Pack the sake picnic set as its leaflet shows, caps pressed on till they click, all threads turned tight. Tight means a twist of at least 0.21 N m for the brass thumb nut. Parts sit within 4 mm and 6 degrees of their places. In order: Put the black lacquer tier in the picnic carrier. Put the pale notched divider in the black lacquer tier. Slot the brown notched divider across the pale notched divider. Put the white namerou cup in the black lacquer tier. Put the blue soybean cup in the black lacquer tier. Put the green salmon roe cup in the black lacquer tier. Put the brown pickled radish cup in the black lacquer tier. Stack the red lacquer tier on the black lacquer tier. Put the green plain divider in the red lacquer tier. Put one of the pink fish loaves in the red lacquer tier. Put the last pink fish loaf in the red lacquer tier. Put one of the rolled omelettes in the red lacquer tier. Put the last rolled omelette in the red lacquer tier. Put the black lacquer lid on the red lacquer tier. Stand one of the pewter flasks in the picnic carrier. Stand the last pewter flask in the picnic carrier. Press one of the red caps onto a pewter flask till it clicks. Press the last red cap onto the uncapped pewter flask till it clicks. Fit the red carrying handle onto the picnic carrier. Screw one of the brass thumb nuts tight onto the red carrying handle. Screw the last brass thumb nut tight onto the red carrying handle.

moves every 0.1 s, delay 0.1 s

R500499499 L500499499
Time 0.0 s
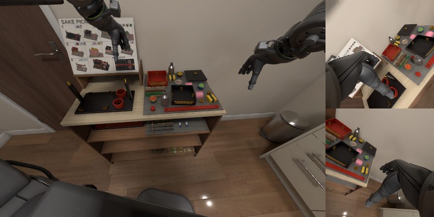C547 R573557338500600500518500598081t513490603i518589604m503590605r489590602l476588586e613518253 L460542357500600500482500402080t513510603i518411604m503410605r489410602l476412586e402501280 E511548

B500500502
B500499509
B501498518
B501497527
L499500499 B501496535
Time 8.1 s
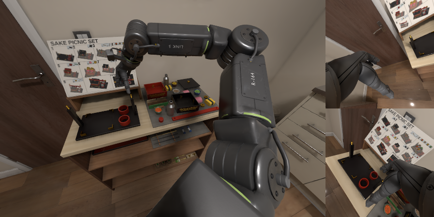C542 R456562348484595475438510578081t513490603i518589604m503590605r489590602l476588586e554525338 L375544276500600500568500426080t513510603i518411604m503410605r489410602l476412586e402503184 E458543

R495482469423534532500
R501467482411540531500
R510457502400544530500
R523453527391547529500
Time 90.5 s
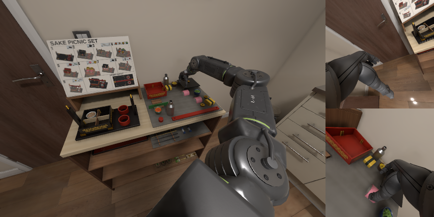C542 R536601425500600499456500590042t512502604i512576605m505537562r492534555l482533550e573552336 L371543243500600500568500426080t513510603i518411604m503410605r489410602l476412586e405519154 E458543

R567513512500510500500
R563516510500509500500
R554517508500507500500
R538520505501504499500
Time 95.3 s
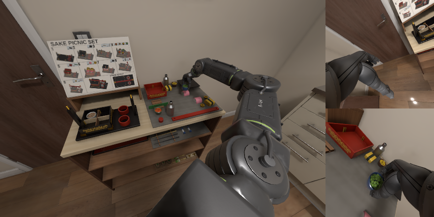C542 R535601419500600500454500589030t513510605i512569605m505537555r492534549l482533544e579555332 L371544243500600500568500426080t513510603i518411604m503410605r489410602l476412586e405519154 E458543

R434489478500492501500e484492510
R434491478500493501500e481490511
R435491479500493501500
R435491479500493500500
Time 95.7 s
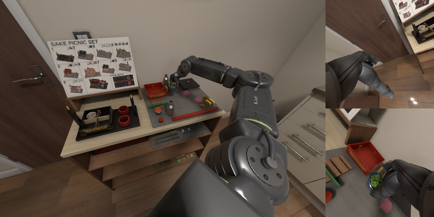C542 R513598412500600500446500584031t513510605i512569605m505538553r492534548l482534544e575552335 L371544243500600500568500426080t513510603i518411604m503410605r489410602l476412586e405519154 E458543

R435492479499493500500
R435493479500493500500
R435494479500493501500
R435494479500493501500e461489514
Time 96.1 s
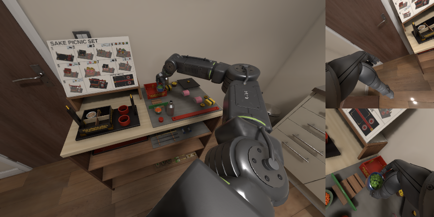C542 R491595406501600500440500580031t513510605i512569605m505538553r492534548l482534544e565549340 L371544243500600500568500426080t513510603i518411604m503410605r489410602l476412586e405519154 E458543

R435494479500493501500e458490513
R435494479500493500500e455489511
R435496478500493500500e453491509
R436496478500493501500
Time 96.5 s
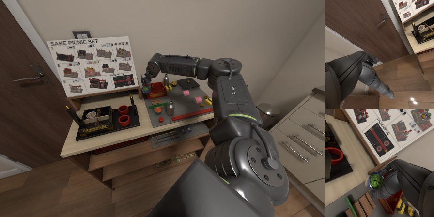C542 R469594399500600500433500575031t513510605i512569605m505538553r492534548l482534544e552545344 L371544243500600500568500426080t513510603i518411604m503410605r489410602l476412586e405519154 E458543

R436496477500492501500
R437497476500492501500
R437498474500491500500t500516498r500501499l500501499
R437499473501491500500e446499497
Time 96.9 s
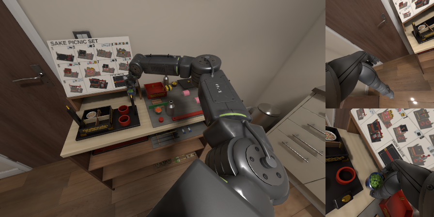C542 R447593391500600499427501568031t513510605i512569605m505538553r492534548l482534544e536543346 L371544243500600500568500426080t513510603i518411604m503410605r489410602l476412586e405519154 E458543

R438500471501491501500e447499494
R440501469501490501500e450500491
R442504466500488501500
R446508464500487501500
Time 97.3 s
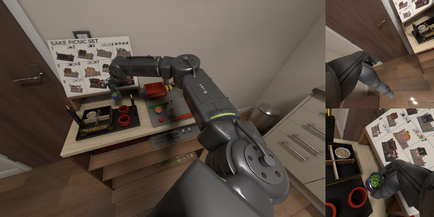C542 R426593382501600500420501559031t512510604i512569605m505538553r492535547l482535543e518543344 L372544243500600500568500426080t513510603i518411604m503410605r489410602l476412586e405519154 E458543

R455514465500487501500
R466521468500488501500
R480524478
R491524487
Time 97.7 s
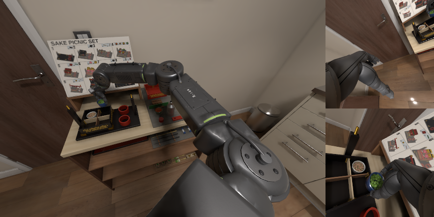C542 R411599370500600499412501547031t512510604i512569605m505538553r492535547l482535543e505547341 L372544242500600500568500426080t513510603i518411604m503410605r489410602l476412586e406519154 E458543

R499517495
hold
hold
hold
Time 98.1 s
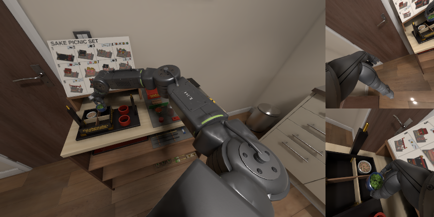C542 R409604368500600499411500545031t512510604i512569605m505538553r492535547l482535543e503550340 L372544242500600500568500426080t513510603i518411604m503410605r489410602l476412586e405519154 E458543

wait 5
R503500500
hold
hold
R502499500
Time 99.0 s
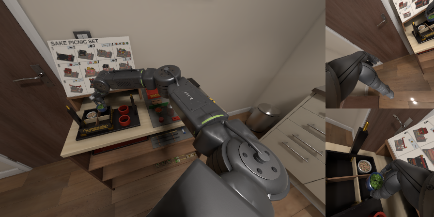C542 R410605368500600499411500546031t512510604i512569605m505538553r492535547l482535543e503551341 L372544242500600500568500426080t513510603i518411604m503410605r489410602l476412586e405519154 E458543

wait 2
R502507500e499502499
R502515501499500501500e498505499
R502521500e498509499
R502522500
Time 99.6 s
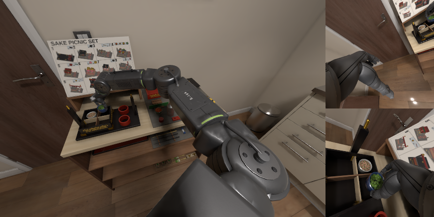C542 R410607369500600499411500546031t512510604i512569605m505538553r492535547l482535543e503551341 L372544242500600500568500426080t513510603i518411604m503410605r489410602l476412586e405519154 E458543

R502522500
R501520500
R501514500
hold
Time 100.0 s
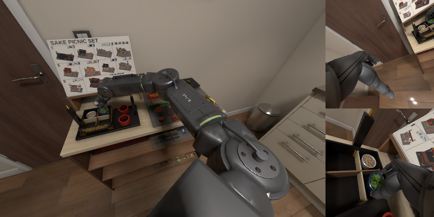C542 R410614369499600498411500545031t512510604i512569605m505538553r492535547l482535543e503554340 L372543242500600500568500426080t513510603i518411604m503410605r489410602l476412586e406519154 E458543

hold
hold
Rt501512499i501488499r500501500
Rt500504500i500496500
Rt500499500i500501500r500499500
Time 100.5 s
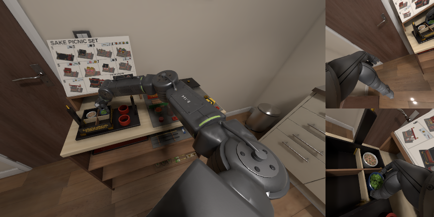C542 R410616369499600499411500546031t512510605i512569605m505538553r492536547l482535543e502555340 L372543242500600500568500426080t513510603i518411604m503410605r489410602l476412586e406519154 E458543

Rt500499500i500501500r500499500
Rt500498500i500501500
R502499499t500497500i500502500
R502497499t499496500i500503500
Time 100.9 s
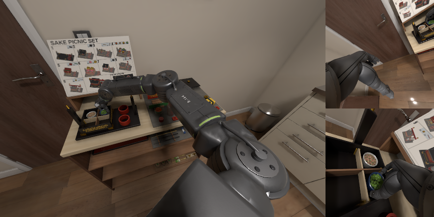C542 R410616369499600499411500546034t512508605i512571606m505538553r492535547l482535543e502555340 L372543242500600500568500426080t513510603i518411604m503410605r489410602l476412586e406519154 E458543

R502494499t499495500i500503500
R503483501t500492500i501504500m500499504r500500501l500500502
R506472503m500499506r500499505l500499503
R517467513t500494499m500499506r500499504l500498505
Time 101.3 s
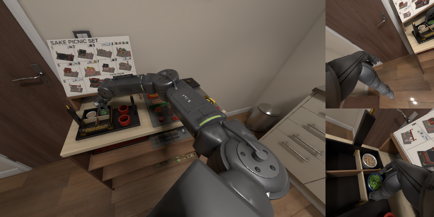C542 R410613369499600499411500546040t513504605i512575606m505537555r492535548l482535544e503554341 L372543242500600500568500426080t513510603i518411604m503410605r489410602l476412586e406519154 E458543

R532469524i500501500m500500505l500499503
R544476533t499500500r500500504l500500503e534489511
R552481538t500502500m500500502
R556487538r500500503
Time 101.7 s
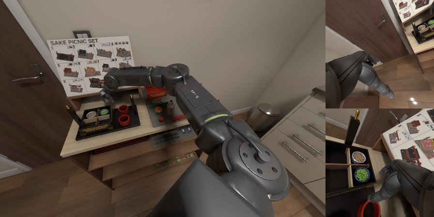C542 R420603377499600499411500546044t512500604i513577606m505537561r492534553l481533548e511551343 L372543242500600500568500426080t513510603i518411604m503410605r489410602l476412586e406519154 E458543

R559491535t500502500m500500501r499500502l501499502
R563496528
R566500520
R568504508500500499500e558501500
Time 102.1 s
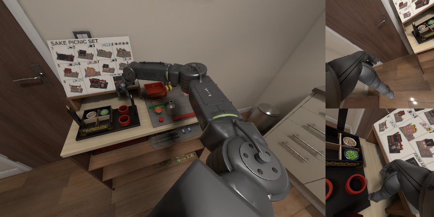C542 R440601388499600499411499546042t512502604i513577606m505537562r491534555l482533550e527550347 L372544242500600500568500426080t513510603i518411604m503410605r489410602l476412586e405519154 E458543

R569506497e563499495
R568508487
R568509481500499499500
R566509478
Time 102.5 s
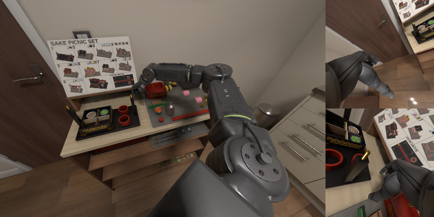C542 R463603388499600500411499546042t512502604i513577606m505537562r491534556l482533550e548551346 L371544243500600500568500426080t513510603i518411604m503410605r489410602l476412586e405519154 E458543

R565509477
R559511478
R551514481
R535518486
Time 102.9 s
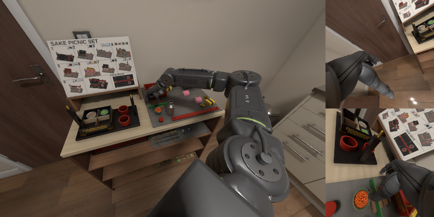C542 R486607380499600500411499545042t512502604i513577606m505537562r491534556l482533550e573554336 L371544243500600500568500426080t513510603i518411604m503410605r489410602l476412586e405519155 E458543

R520521492
R508517496
hold
hold
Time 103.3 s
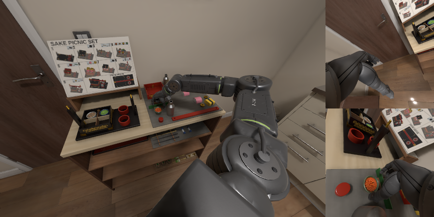C542 R491613379500600499411500545042t512502604i513577606m505537562r491534556l482533550e576556334 L371544243500600500568500426080t513510603i518411604m503410605r489410602l476412586e405519155 E458543

hold
hold
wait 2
R500499500501500500500
R500500499
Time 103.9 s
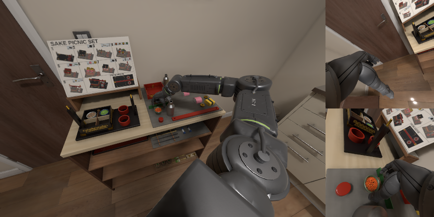C542 R491613378500600499411500545042t512502604i513577606m505537562r491534556l482533550e576556334 L371544243500600500568500426080t513510603i518411604m503410605r489410602l476412586e405519155 E458543

R500507499
R501515500
R501519500
R501517500
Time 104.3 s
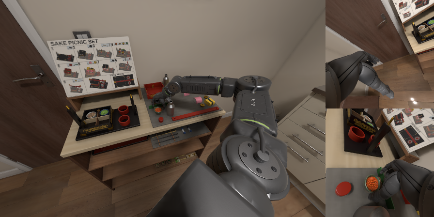C542 R491615379500600500411500545042t512502604i513577606m505537562r491534556l482533550e576556334 L371544243500600500568500426080t513510603i518411604m503410605r489410602l476412586e405519155 E458543

R500511499
R500505499
hold
Rt500502500i500498500
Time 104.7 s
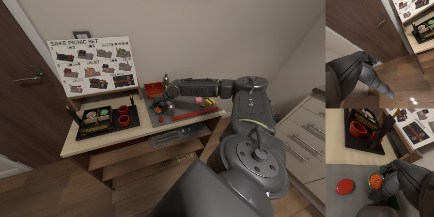C542 R491620379500600500411500545042t512502604i513577606m505537562r491534556l482533550e575557335 L371544243500600500568500426080t513510603i518411604m503410605r489410602l476412586e405519154 E458543

Rt500504500i500496500
Rt500504500
Rt500504500i500496500
Rt500504500i500496500
Rt500504500i500496500
Rt500503500i500496500
Rt501500500i500499500
Rt500505500i500494500m500500499r500500499l500500499
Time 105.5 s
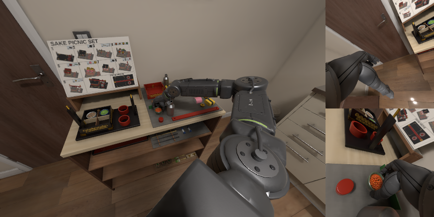C542 R491620379500600500411500545033t512508604i513570606m505537562r491534556l482533550e575557335 L371544243500600500568500426080t513510603i518411604m503410605r489410602l476412586e405519154 E458543

Rt501512499i501488499m500500497r500500497l500500498
R500498498t500516498i501485498l501500498
R496489492m500500497l501500498
R489479484t500517498i501484498m500500497r500500498l501501498
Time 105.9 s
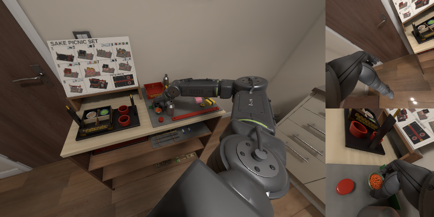C542 R491620378500600500411500545031t513510604i513569605m505537560r491534553l482533548e575557335 L371544243500600500568500426080t513510603i518411604m503410605r489410602l476412586e405519154 E458543

R478472472t501516498r500500498
R467471463m500500497r500500498l500500498e489491507 Le500500500
R458473459r500500498l500500498
R452476459
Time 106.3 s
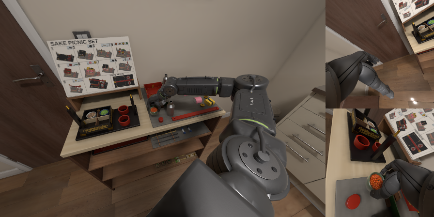C542 R483611369500600500411500545030t512510604i512569605m505537556r491534551l482533546e574556335 L371544243500600500568500426080t513510603i518411604m503410605r489410602l476412586e405519155 E458543

R448480462m500500498r500501498l500500498
R445482465
R442485469e448487519
R440487473m500501499r500501498l500501499
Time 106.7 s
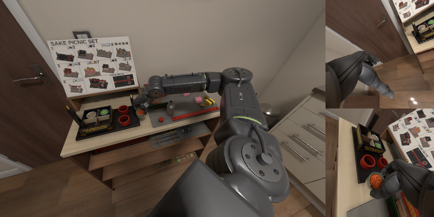C542 R465605357500600500411500545030t512510604i512569605m505537554r492534549l482533544e563552341 L371544243500600500568500426080t513510603i518411604m503410605r489410602l476412586e405519155 E458543

R438489478
R436489482
R435491486
R434493489
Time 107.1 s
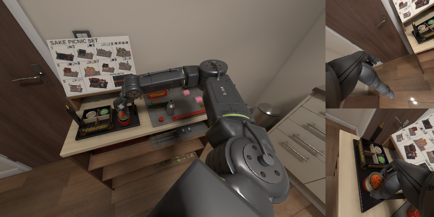C542 R441600349501600500411501545031t512510604i512569605m505538553r492535547l482534543e537547347 L371543243500600500568500426080t513510603i518411604m503410605r489410602l476412586e405519155 E458543

R434494493e432495495
R434495495
R434495497
R435497497
